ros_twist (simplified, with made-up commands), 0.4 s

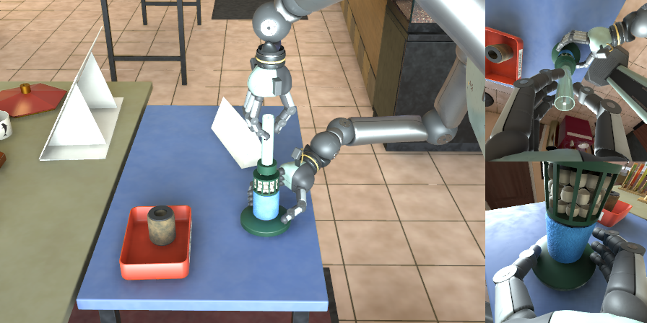R 541 0 38, 51 80 -30, 86 -48 19, 82, tips 0 -51 145, 23 49 147, 0 49 147, -23 48 147. L 547 9 255, 1 0 -100, -90 -43 0, 21, tips 0 18 144, 23 -12 146, 0 -21 147, -23 -11 146. Base. Camera 428 1065 822, 14 -84 -52, -99 -16 0

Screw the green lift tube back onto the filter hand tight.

right_twist: {linear: {x: 0.000, y: -0.001, z: 0.000}, angular: {x: 0.00, y: 0.00, z: 0.00}}
right_gripper: {position: 0.085}
right_thumb: {thumb_x: 0.000, thumb_y: 0.000, thumb_z: 0.000}
right_index: {index_x: 0.000, index_y: 0.000, index_z: 0.000}
right_middle: {middle_x: 0.000, middle_y: 0.000, middle_z: 0.000}
right_ring: {ring_x: 0.000, ring_y: 0.000, ring_z: 0.000}
left_twist: {linear: {x: 0.002, y: -0.001, z: 0.000}, angular: {x: 0.00, y: 0.00, z: -0.33}}
left_gripper: {position: 0.006}
left_thumb: {thumb_x: 0.000, thumb_y: 0.002, thumb_z: 0.001}
left_index: {index_x: 0.000, index_y: -0.001, index_z: 0.001}
left_middle: {middle_x: 0.000, middle_y: -0.001, middle_z: 0.002}
left_ring: {ring_x: 0.000, ring_y: 0.000, ring_z: 0.000}
cmd_vel: {linear: {x: 0.000, y: 0.000}, angular: {z: 0.000}}
